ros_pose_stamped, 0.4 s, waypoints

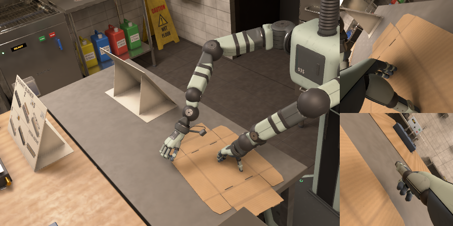R 664 -183 20, 16 2 -99, 97 16 16, 0, tips 54 80 67, 19 57 82, 4 59 87, -11 55 83. L 488 -18 13, 1 0 -100, -19 98 0, 81, tips 13 9 104, 18 -87 105, 3 -87 104, -10 -88 102. Base. Camera 1104 930 1090, -31 -76 -58, -87 46 -14
right_pose: {position: {x: 0.6641, y: -0.1831, z: 0.0203}, orientation: {x: 0.644, y: 0.761, z: 0.059, w: 0.055}}
right_gripper: {position: 0.0000}
right_thumb: {thumb_x: 0.0541, thumb_y: 0.0805, thumb_z: 0.0669}
right_index: {index_x: 0.0193, index_y: 0.0571, index_z: 0.0820}
right_middle: {middle_x: 0.0042, middle_y: 0.0587, middle_z: 0.0872}
right_ring: {ring_x: -0.0105, ring_y: 0.0546, ring_z: 0.0826}
left_pose: {position: {x: 0.4881, y: -0.0175, z: 0.0134}, orientation: {x: -0.093, y: 0.996, z: 0.000, w: 0.007}}
left_gripper: {position: 0.0806}
left_thumb: {thumb_x: 0.0130, thumb_y: 0.0087, thumb_z: 0.1039}
left_index: {index_x: 0.0176, index_y: -0.0871, index_z: 0.1049}
left_middle: {middle_x: 0.0032, middle_y: -0.0867, middle_z: 0.1040}
left_ring: {ring_x: -0.0105, ring_y: -0.0878, ring_z: 0.1022}
base: {forward: 0.0000, left: 0.0000, turn_left: 0.000}

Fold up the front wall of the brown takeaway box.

right_pose: {position: {x: 0.6792, y: -0.1228, z: -0.0051}, orientation: {x: 0.681, y: 0.727, z: 0.059, w: 0.061}}
right_thumb: {thumb_x: 0.0543, thumb_y: 0.0804, thumb_z: 0.0668}
right_middle: {middle_x: 0.0042, middle_y: 0.0597, middle_z: 0.0883}
right_ring: {ring_x: -0.0104, ring_y: 0.0549, ring_z: 0.0821}
left_pose: {position: {x: 0.4858, y: -0.0148, z: 0.0051}, orientation: {x: -0.090, y: 0.996, z: 0.015, w: 0.001}}
left_thumb: {thumb_x: 0.0131, thumb_y: 0.0088, thumb_z: 0.1040}
left_index: {index_x: 0.0177, index_y: -0.0872, index_z: 0.1050}
left_middle: {middle_x: 0.0042, middle_y: -0.0899, middle_z: 0.1060}
left_ring: {ring_x: -0.0105, ring_y: -0.0879, ring_z: 0.1022}
base: {forward: 0.0002, left: -0.0002, turn_left: 0.000}
